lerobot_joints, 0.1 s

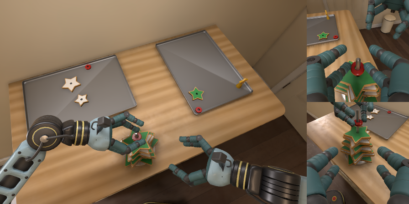R joints 95 46 -78 131 -96 40 -69, 391 65 179, 27 83 -48, 95 -31 0, 64, tips 19 -40 131, 19 40 131, -19 43 131, -19 -43 131. L joints 71 84 -55 114 -36 62 -144, 435 192 191, 19 -88 -43, -98 -21 0, 36, tips 19 26 131, 19 -26 131, -19 -20 133, -19 19 133. Torso joints 576. Base. Camera 302 151 668, 45 1 -89, 9 -100 4
{"right_j1.pos": 95.1, "right_j2.pos": 46.5, "right_j3.pos": -77.9, "right_j4.pos": 130.6, "right_j5.pos": -95.8, "right_j6.pos": 40.4, "right_j7.pos": -68.8, "right_grip.pos": 57, "right_thumb_x.pos": 18.6, "right_thumb_y.pos": -40.0, "right_thumb_z.pos": 131.0, "right_index_x.pos": 18.6, "right_index_y.pos": 39.9, "right_index_z.pos": 131.0, "right_middle_x.pos": -18.6, "right_middle_y.pos": 42.8, "right_middle_z.pos": 131.0, "right_ring_x.pos": -18.6, "right_ring_y.pos": -42.8, "right_ring_z.pos": 131.1, "left_j1.pos": 71.4, "left_j2.pos": 84.2, "left_j3.pos": -55.2, "left_j4.pos": 114.0, "left_j5.pos": -36.0, "left_j6.pos": 62.3, "left_j7.pos": -143.9, "left_grip.pos": 32, "left_thumb_x.pos": 18.6, "left_thumb_y.pos": 25.7, "left_thumb_z.pos": 131.1, "left_index_x.pos": 18.6, "left_index_y.pos": -26.0, "left_index_z.pos": 131.0, "left_middle_x.pos": -18.6, "left_middle_y.pos": -19.9, "left_middle_z.pos": 133.4, "left_ring_x.pos": -18.6, "left_ring_y.pos": 18.9, "left_ring_z.pos": 132.9, "t1.pos": 575.9, "forward.pos": 0.0, "left.pos": 0.0, "turn_left.pos": 0.0}

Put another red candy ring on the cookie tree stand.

{"right_j1.pos": 95.1, "right_j2.pos": 46.5, "right_j3.pos": -77.9, "right_j4.pos": 130.6, "right_j5.pos": -95.8, "right_j6.pos": 40.4, "right_j7.pos": -68.8, "right_grip.pos": 57, "right_thumb_x.pos": 18.6, "right_thumb_y.pos": -40.2, "right_thumb_z.pos": 131.0, "right_index_x.pos": 18.6, "right_index_y.pos": 40.2, "right_index_z.pos": 131.0, "right_middle_x.pos": -18.6, "right_middle_y.pos": 42.9, "right_middle_z.pos": 131.0, "right_ring_x.pos": -18.6, "right_ring_y.pos": -43.1, "right_ring_z.pos": 131.7, "left_j1.pos": 68.2, "left_j2.pos": 85.7, "left_j3.pos": -56.8, "left_j4.pos": 115.3, "left_j5.pos": -35.5, "left_j6.pos": 59.7, "left_j7.pos": -148.1, "left_grip.pos": 32, "left_thumb_x.pos": 18.6, "left_thumb_y.pos": 25.9, "left_thumb_z.pos": 131.2, "left_index_x.pos": 18.6, "left_index_y.pos": -26.2, "left_index_z.pos": 131.1, "left_middle_x.pos": -18.6, "left_middle_y.pos": -14.8, "left_middle_z.pos": 132.2, "left_ring_x.pos": -18.6, "left_ring_y.pos": 14.7, "left_ring_z.pos": 131.7, "t1.pos": 575.9, "forward.pos": 0.0, "left.pos": 0.0, "turn_left.pos": 0.0}
